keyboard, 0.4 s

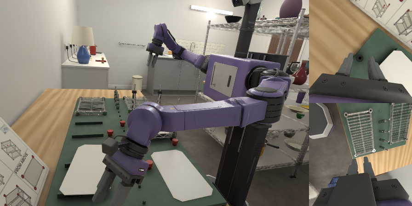R -10 143 1163, -20 98 -6, -94 -21 -28, 20. L -76 358 327, -36 85 -38, -72 0 69, 42. Base. Camera 407, 3 32 95, 100 -10 0

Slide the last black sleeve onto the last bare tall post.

L> a4 f12 s4
